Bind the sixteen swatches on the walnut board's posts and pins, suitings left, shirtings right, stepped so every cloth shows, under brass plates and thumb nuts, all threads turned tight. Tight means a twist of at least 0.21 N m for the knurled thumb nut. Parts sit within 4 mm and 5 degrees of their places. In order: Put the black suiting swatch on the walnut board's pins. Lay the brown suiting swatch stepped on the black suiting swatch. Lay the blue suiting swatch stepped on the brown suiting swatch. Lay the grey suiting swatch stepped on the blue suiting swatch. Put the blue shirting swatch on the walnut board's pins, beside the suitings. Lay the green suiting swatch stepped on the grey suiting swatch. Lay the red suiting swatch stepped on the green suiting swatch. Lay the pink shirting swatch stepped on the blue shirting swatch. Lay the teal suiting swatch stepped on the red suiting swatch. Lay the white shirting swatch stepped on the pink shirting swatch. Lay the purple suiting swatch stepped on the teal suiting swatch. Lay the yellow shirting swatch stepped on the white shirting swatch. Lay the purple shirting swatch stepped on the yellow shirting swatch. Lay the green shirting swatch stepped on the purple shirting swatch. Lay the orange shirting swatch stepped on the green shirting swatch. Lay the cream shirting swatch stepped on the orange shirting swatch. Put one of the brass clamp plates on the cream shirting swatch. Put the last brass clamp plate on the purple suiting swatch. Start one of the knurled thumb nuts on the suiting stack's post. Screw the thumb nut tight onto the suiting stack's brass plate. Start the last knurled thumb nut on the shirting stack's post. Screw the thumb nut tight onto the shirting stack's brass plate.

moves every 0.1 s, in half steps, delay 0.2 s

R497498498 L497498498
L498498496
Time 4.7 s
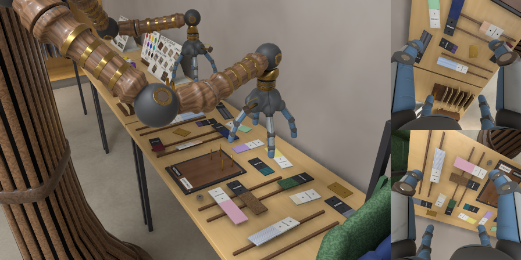C529 R551651506500600500491500600196t500390679i609500679m500609679r391500679e471587438 L490654678500600500509500400195t500610679i610500679m500390679r390500679e385590669

L501496493 B501500502
L504496488500502500500 B502500504
L507498485 B502501506
L509500482500504500500 B503501508
L510498480 B504501509
L514498476501504498500 B504501511
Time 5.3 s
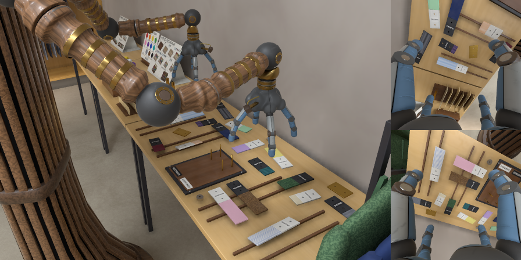C529 R552651508500600500490500600196t500390679i609500679m500609679r391500679e472586440 L490654678500600500509500400195t500610679i610500679m500390679r390500679e386590670

L516498470501506498500 B504502513
L516496467500506500500 B505502515
L517496465500506500500e529494502 B506502516
L523498462500508500500 B507502517
L525498459500508500500 B507502518
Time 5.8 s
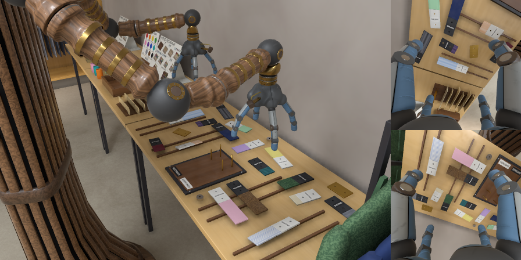C529 R555651518500600500486500599196t500390679i609500679m500609679r391500679e478586446 L490654678500600500509500400195t500610679i610500679m500390679r390500679e385591671

L526498457500508500500 B508502520
L526498454500508500500 B508502521
L527498453500508500500e534498496 B508502521
L526498451498508499500e534496499 B508503522
L527496450498510499500 B509503523
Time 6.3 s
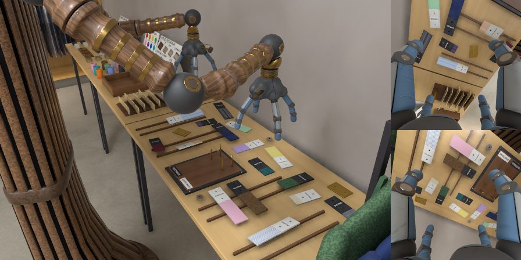C529 R558651532500600500479500598196t500390679i609500679m500609679r391500679e488586456 L490654678500600500508500400195t500610679i610500679m500390679r390500679e386591673

L528498451501510498500 B509503523
L532498449501510498500 B509503523
L531498448500510500500 B509503524
L528498448500508500500e540496498 B509502524
L528498448500508500500 B508502523
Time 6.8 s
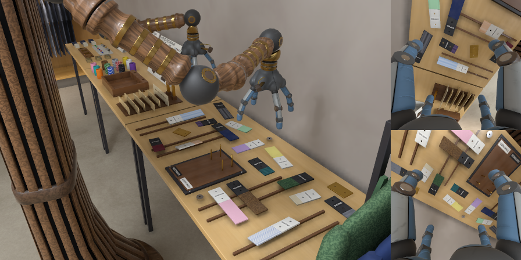C529 R561651551500600500471500596196t500390679i609500679m500609679r391500679e498586470 L490654678500600500508500400195t500610679i610500679m500390679r390500679e385592675

R498498496 L530496450500510500500 B508503523
L528496451498510499500 B509503523
L527498453498508499500 B509503522
L527500455500508500500e535496497 B508502521
L526498457500508500500e536494500 B507502520
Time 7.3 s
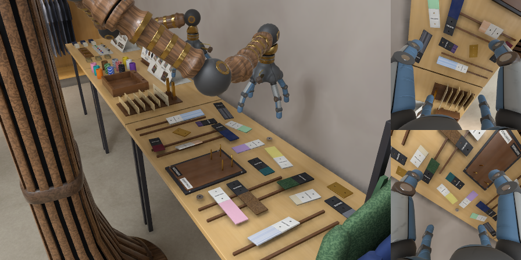C529 R563651573500600500461500592196t500390679i609500679m500609679r391500679e507586484 L489654678500600500508500400195t500610679i610500679m500390679r390500679e385592678

L523496457501508498500e532496498 B507502519
L522498459501508498500e531498496 B507502517
L518498464500506500500 B506502516
L519498466498506499500 B505502515
L518498471 B505502514
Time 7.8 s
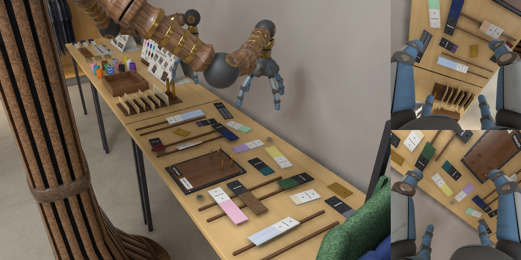C529 R563651589500600500455500589196t500390679i609500679m500609679r391500679e514586497 L490654678500600500508500400195t500610679i610500679m500390679r390500679e385591680

L514498473500504500500 B505501512
L510498477500504500500 B504501510
L510498480500504500500 B503501508
L508498483 B502501506
L504498488500502500500 B502500504
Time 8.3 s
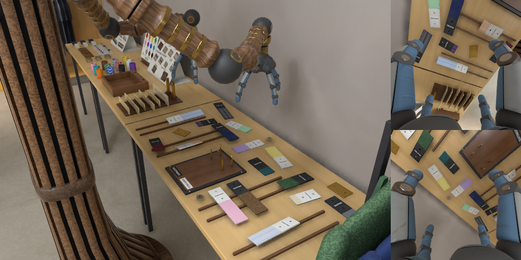C529 R562651601500600500450500587196t500390679i609500679m500609679r391500679e517586505 L489654678500600500509500400195t500610679i610500679m500390679r390500679e385592681

B501500503
hold
L500498497
hold
hold
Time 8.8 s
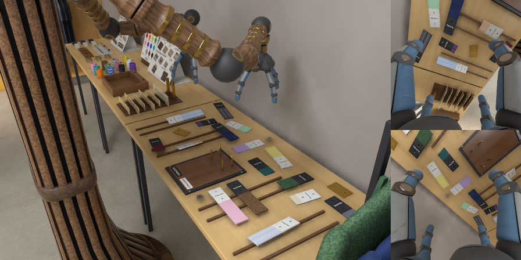C529 R561651604500600500449500586196t500390679i609500679m500609679r391500679e518587508 L489654678500600500509500400195t500610679i610500679m500390679r390500679e384592681

hold
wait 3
Re505502507 Le509504505
hold
R498496496e505508507 L500496497e509508505
Re507508508 Le511510506
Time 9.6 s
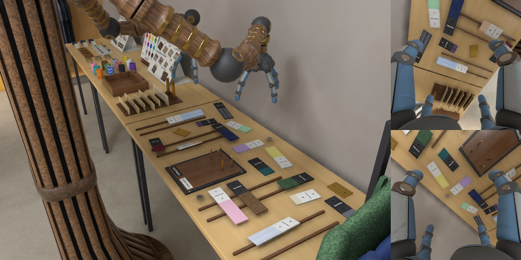C529 R561651604500600500449500586196t500390679i609500679m500609679r391500679e519587508 L489654678500600500509500400195t500610679i610500679m500390679r390500679e385593681

Re508510506 Le511512506
Re508508509 Le511512506
Re508510509 L497498498e509512507
R498498499e508512509 Le509514507
Re509514507 Le511516509
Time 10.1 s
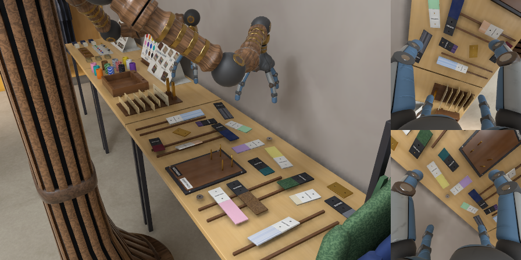C529 R561650603500600500449500586196t500390679i609500679m500609679r391500679e520591507 L489654678500600500509500400195t500610679i610500679m500390679r390500679e385596682

Re509516507 Le514516508
Re509516507 Le514516508
Re509516507 Le514518508
Re511518509 Le513520510
Re511520509 Le514520511
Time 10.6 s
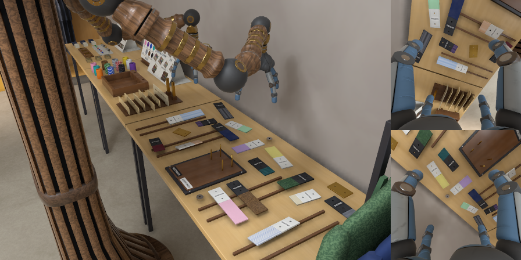C529 R561650604500600500449500586196t500390679i609500679m500609679r391500679e522596508 L489654678500600500509500400195t500610679i610500679m500390679r390500679e386601684

Re511520509 Le515522510
Re511520509 Le515522510
Re513520510 Le517522511
Re513520510 Le517522511
Re513520510 L500496497e517522511
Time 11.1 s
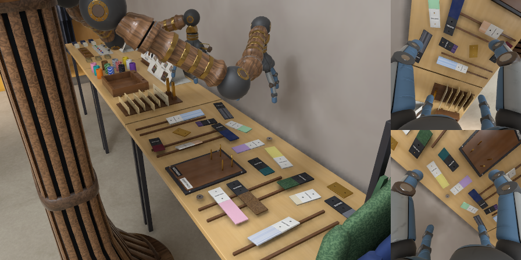C529 R561650604500600500449500586196t500390679i609500679m500609679r391500679e524602508 L489654678500600500509500400195t500610679i610500679m500390679r390500679e388608687

Re513520510 Le517522511
Re511520511 Le517522511
Re511520511 Le517522511
Re511520511 Le517522511
Re511520511 Le518522509
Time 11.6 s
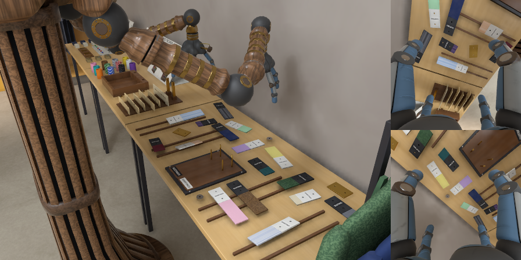C529 R561650604500600500449500586196t500390679i609500679m500609679r391500679e527609509 L489654678500600500509500400195t500610679i610500679m500390679r390500679e390615690

Re511520511 Le518520509
Re511520511 Le516516512
Re511518511 Le513510516
Re513514510 Le512506517
Re516506505 Le511502519
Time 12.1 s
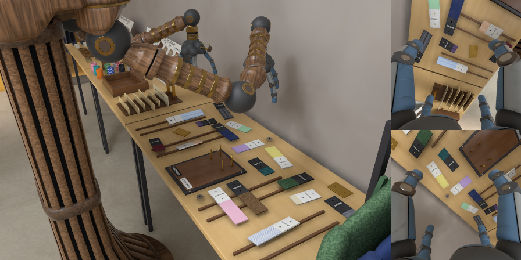C529 R561650604500600500449500586196t500390679i609500679m500609679r391500679e530616510 L489654678500600500509500400195t500610679i610500679m500390679r390500679e393621693

Re519502502 Le511502519
Re519502502 Le512502517
Re516502502 Le512502517
Re516500502 Le510502516
Re516500502 Le510502513
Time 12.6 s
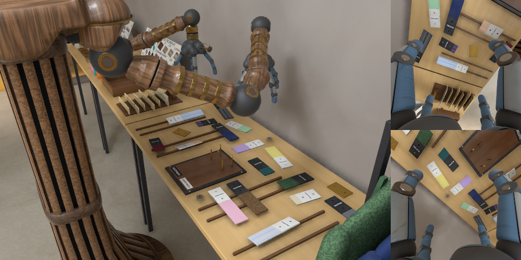C529 R561650604500600500449500586196t500390679i609500679m500609679r391500679e534618510 L489654678500600500509500400195t500610679i610500679m500390679r390500679e395623698

Re513502503 Le510504513
Re512502504 Le511504511
Re512502504 Le510504510
Re510502503 L498500499e510502510
Re509504505 Le510504510
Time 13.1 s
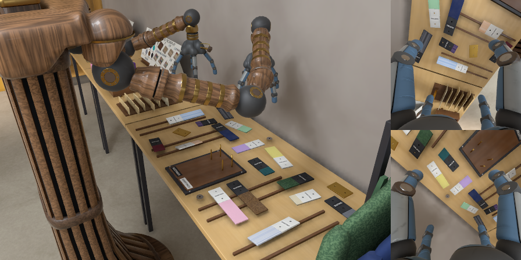C529 R561650604500600500449500586196t500390679i609500679m500609679r391500679e538619510 L489654678500600500509500400195t500610679i610500679m500390679r390500679e396624702

Re509504505 Le511504509
Re508506506 Le511506509
Re508506506 Le511506506
R500500497e506504505 Le511504506
Re503502505 Le509502505
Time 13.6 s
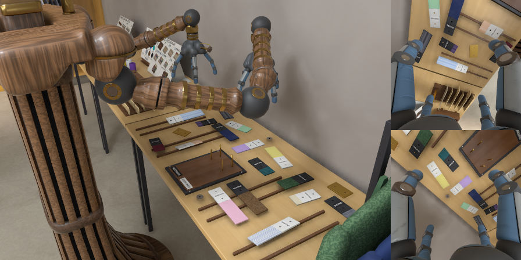C529 R561650604500600500449500586196t500390679i609500679m500609679r391500679e541621509 L489654678500600500509500400195t500610679i610500679m500390679r390500679e397625705

Re503502505 Le508502503
Re503502505 L498500496e509504502
Re503502505 Le509504502
hold
Re501502506 Le507502501
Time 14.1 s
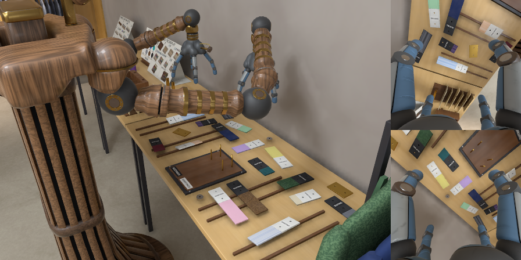C529 R561650604500600500449500586196t500390679i609500679m500609679r391500679e542621510 L489654678500600500509500400195t500610679i610500679m500390679r390500679e398626707

Re501502506 Le507502501
Re501504506 Le507504501
hold
hold
Re501502506 Le506502499
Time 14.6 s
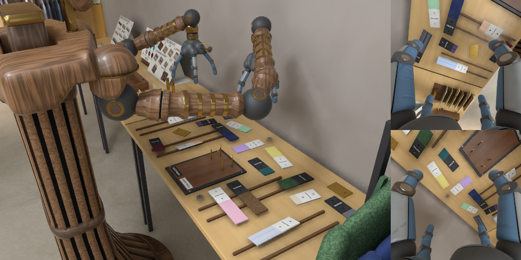C529 R561650604500600500449500586196t500390679i609500679m500609679r391500679e543622510 L489654678500600500509500400195t500610679i610500679m500390679r390500679e399626707

hold
hold
hold
hold
hold
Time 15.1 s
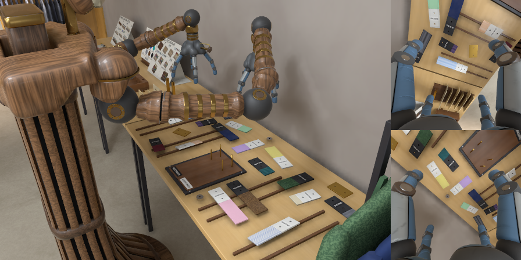C529 R561650604500600500449500586196t500390679i609500679m500609679r391500679e543622510 L489654678500600500509500400195t500610679i610500679m500390679r390500679e399627707

R492500478500506500500t500501500i499500500m500499500r501500500e502490481 L507500508500512500500t500499500i499500500m500501500r501500500e500478503
R484502459500512500500t500507500i494500500m500494500r506500500e506480454 L512500520500524500500t500493500i493500500m500507500r507500500e495456506
R479510443500516500500t500512500i488500500m500488500r512500500e506476431 L518504529500536500500t500488500i488500500m500512500r512500500e495444506
R476524430502522501500t500511500i489500500m500489500r511500500e503472416 L526514538500546500500t500489500i488500500m500511500r511500500e494438508
R474542421502524501500t500508500i489500500m500489500r511500500e500460400 L532536550501556498500t500492500i489500500m500511500r511500500e496440505
R472562416500524503500t500505500i489500500m500489500r511500500e495454394 L537560557500564497500t500495500i489500500m500511500r511500500e504468501
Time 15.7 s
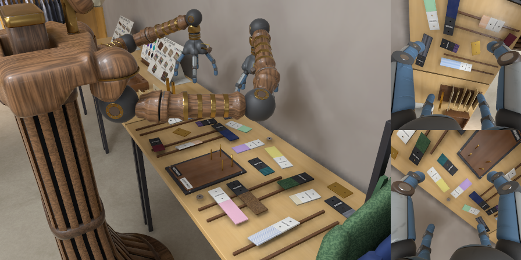C529 R558652597501600499456501590186t500398679i603500679m500603679r397500679e544618500 L492655683499600499491499400186t500603679i603500679m500398679r397500679e397618709

R469574417500526503500t500505500i489500500m500489500r511500500e487486403 L539576561500568497500t500495500i489500500m500511500r511500500e515508497
R470580418500526503500t500506500i489500500m500489500r511500500e486530415 L539584561500568497500t500494500i489500500m500511500r511500500e525536491
R472580419500524503500t500507500i489500500m500489500r511500500e481550421 L537588560501566498500t500493500i489500500m500511500r511500500e530546491
R471578421500524503500t500508500i489500500m500489500r511500500e477552426 L537588560502566497500t500492500i489500500m500511500r511500500e534542489
R471580421499524502500t500508500i489500500m500489500r511500500e473556428 L538586558502568497500t500491500i488500500m500511500r512500500e540542485
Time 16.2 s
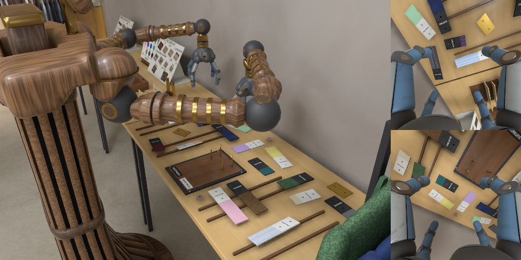C529 R551669575501600500479500598157t500409679i585500679m500586679r414500679e542614472 L502672699499600499436498424157t500591679i585500679m500414679r414500679e399613708

R471578421500524500500t500509500i489500500m500489500r511500500e467554428 L539580561502570497500t500491500i488500500m500512500r512500500
R471576424500524500500t500509500i489500500m500489500r511500500e463552430 L539576561502568497500t500491500i488500500m500512500r512500500e550544478
R470574425499524502500t500509500i488500500m500488500r512500500e461550433 L537574560502566497500t500491500i488500500m500512500r512500500e553542475
R471572426499524502500t500509500i488500500m500488500r512500500e457546435 L537570557502566497500t500491500i488500500m500512500r512500500e559530473
R473568428500524500500t500510500i495500500m500495500r505500500e452544434 L535566556502564497500t500490500i495500500m500505500r505500500
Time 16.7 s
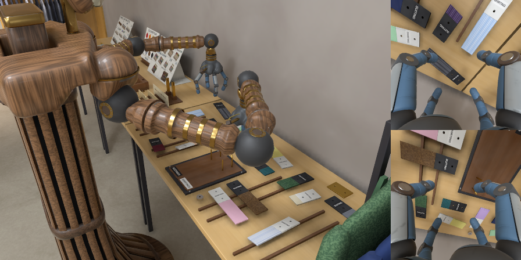C529 R543692553501600500503500600127t500422679i569500679m500569679r431500679e532628449 L513695716499600499402499480126t500578679i568500679m500432679r432500679e410624704

R475560432500522500500t500511500i494500500m500494500r506500500e453538443 L532558550504558498500t500488500i495500500m500505500r505500500
R477550439499518502500t500512500 L527550544504550498500t500488500m500503500
R482538452499514502500t500502499i494500499m500494499r506500499 L522540533504538498500t500498499i494500499m500506499r506500499
R484528465500510500500t500510498i483500496m500483496r517500496 L514530524503528500500t500491498i483500496m500517496r517500496
R489514481500506500500t500504500i499500500m500499500r501500500 L506516512503516500500t500496500i500500499m500501500r501500500
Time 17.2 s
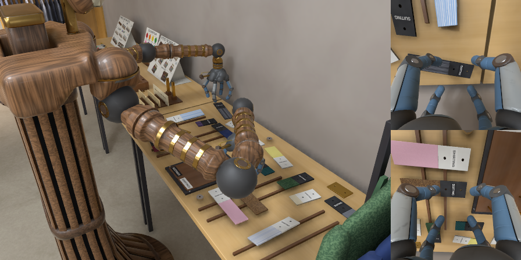C529 R536710534500600500524500597100t500438679i557500679m500558679r442500679e519640431 L523712731500600499407500537099t500561679i557500679m500442679r443500679e425630696

R495502493t500509499i493500498m500493498r507500498 Lt500492499i494500499m500507499r507500499
Rt500499501i508500502m500508502r492500502 L498502499501500498500t500501501i509500502m500492502r492500502
Ri506500501m500506501r494500501 Lr494500501
hold
Rt500499500 L497498498
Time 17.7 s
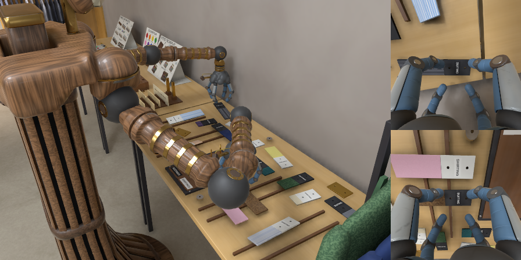C529 R534714529500600500529500596083t500447678i549500678m500549678r451500678e514642426 L526716735500600500413500549083t500553678i550500678m500451678r451500678e431631692

hold
hold
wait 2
R497498500 L495498496
L494496498
hold
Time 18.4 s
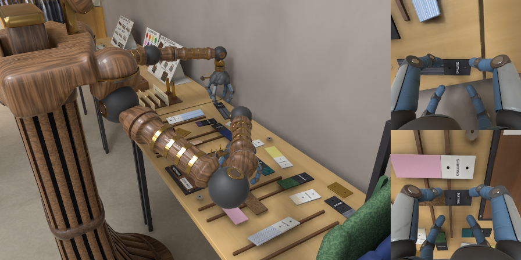C529 R534714529500600500529500596092t500444679i555500679m500555679r445500679e514642427 L526717735500600500413500549091t500556679i556500679m500445679r445500679e431632692

hold
hold
L497514498
L497528498500502500500
L497534498
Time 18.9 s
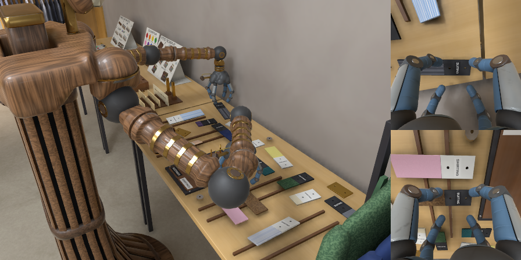C529 R534714529500600500529500596092t500444679i555500679m500555679r445500679e514642427 L525717735500600500413500549091t500556679i556500679m500445679r445500679e430632693

L497532498
L497526498
L496518499
L497508500
hold
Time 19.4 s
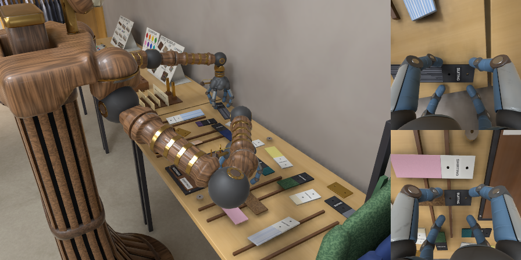C529 R534714529500600500529500596092t500444679i555500679m500555679r445500679e514642427 L525726735500600499413500550091t500556679i556500679m500445679r445500679e432636690

hold
L496498499
hold
hold
hold
Lt500494500i495500500m500506500r506500500
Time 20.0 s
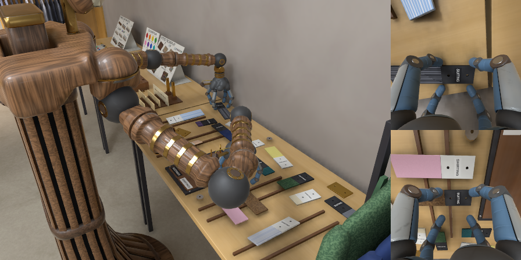C529 R534714529500600500529500596092t500444679i555500679m500555679r445500679e514642427 L525726735500600500413500550091t500556679i556500679m500445679r445500679e432637690

Lt500489500i489500500m500512500r511500500
Lt500488500i488500500r512500500
Lt500497499i496500499m500504499r504500499
Lt500494498i492500498m500509497r509500498
Lt500492498i490500497m500512497r511500497
Lt500492498i489499497m501512497r511500497
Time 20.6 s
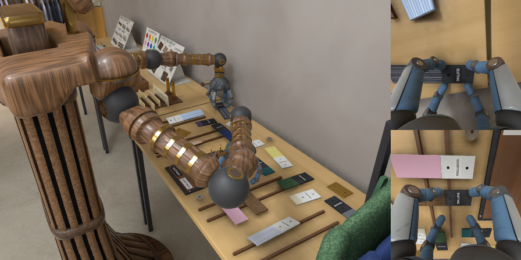C529 R534714529500600500529500596092t500444679i555500679m500555679r445500679e514642427 L525726735500600500413500550073t500546679i547500679m499454679r454500679e432637690

Lr510501497
Li490498497
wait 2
L497488498
L497476495
L495466478501506498500e483486515
L493464451500512500500e474482520
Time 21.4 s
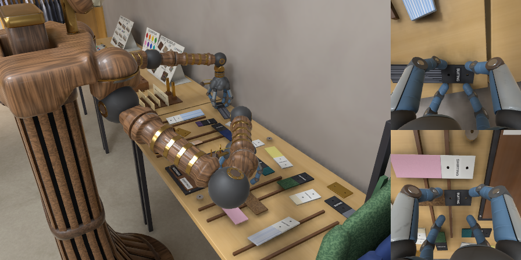C529 R534714529500600500529500596092t500444679i555500679m500555679r445500679e514642427 L525726735500600500413500550067t500544678i545503678m498457679r456497678e432636690

L490464426500520500500
L490464406498524499500
L489464395497528500500
L490464387496530502500e485490509
L489464385497530500500e492488507
